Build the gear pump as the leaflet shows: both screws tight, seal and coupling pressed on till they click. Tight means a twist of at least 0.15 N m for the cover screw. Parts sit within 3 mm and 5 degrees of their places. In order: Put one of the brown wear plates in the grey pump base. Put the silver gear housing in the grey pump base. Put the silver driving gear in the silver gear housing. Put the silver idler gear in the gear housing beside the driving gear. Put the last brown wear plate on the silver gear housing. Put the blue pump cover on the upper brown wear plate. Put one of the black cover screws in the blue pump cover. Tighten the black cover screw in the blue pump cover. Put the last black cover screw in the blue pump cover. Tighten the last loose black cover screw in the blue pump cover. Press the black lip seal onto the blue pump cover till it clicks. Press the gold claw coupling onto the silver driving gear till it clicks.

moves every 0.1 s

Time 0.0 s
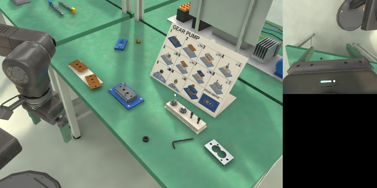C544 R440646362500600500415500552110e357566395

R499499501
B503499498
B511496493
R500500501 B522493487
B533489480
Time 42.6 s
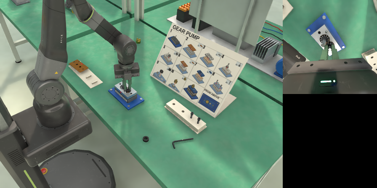C544 R487707472501600500599499517011e439570459

hold
R499502499
R498502499
hold
R498502499
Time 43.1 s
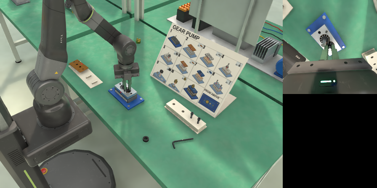C544 R487707472501600500599499517011e439570459

R498502499
hold
hold
hold
R499502500
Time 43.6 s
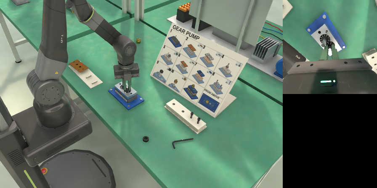C544 R487707472500600500599500517011e439570459

R500505501
R500507501
R500506501
R499503500
R499501500
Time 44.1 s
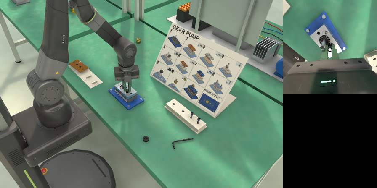C544 R487710472500600500599500517011e442571461

hold
hold
R499501500500500500515
R499501500500500500507
hold
hold
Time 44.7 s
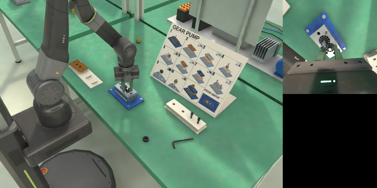C544 R487710472500600499599500517026e442571461

hold
hold
hold
hold
R500492499
R500483499
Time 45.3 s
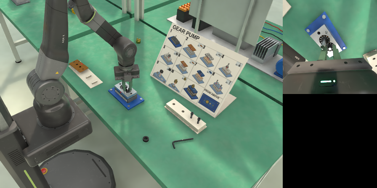C544 R487708472500600500599500517018e441571460

R499475500
R498472501500500500540
R495471503500499500540
R489472508500497500540
R476481520500494500540
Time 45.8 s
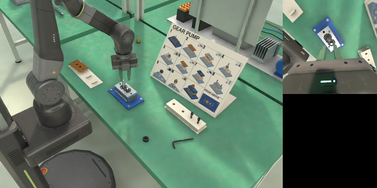C544 R484694475501600500598499520035e428566452

R464492530500492500540
R457501535500491501531
R456506536500490501500
R457510536501489501500
R457511536501489500500
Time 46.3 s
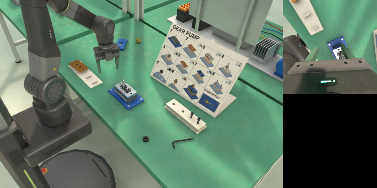C544 R461696493500600500593500537076e419565454

R457511536500489500500
R456512536500489501500
R457512536501489501500
R457512536501489501500
R457512535501489501500
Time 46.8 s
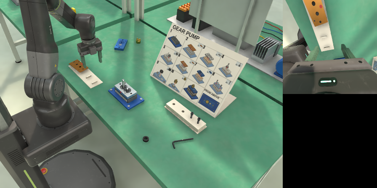C544 R439702512501600499583500555076e414567464

R457513536501489501500
R458515535501489501500
R460517534500490501500
R466521529500492501500
R474522522501494501500
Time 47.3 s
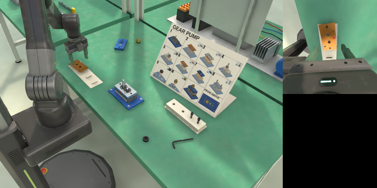C544 R418711529501600499573500569076e405573481

R486518512501496501500
R495512504
R499506501
R499502500
R500500499500499500500
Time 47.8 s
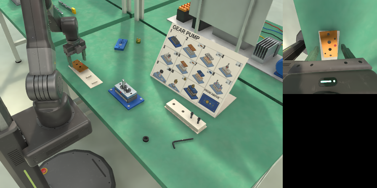C544 R416715532500600500571500571076e403576488

R500500499
hold
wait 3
R501499498
R502499498
hold
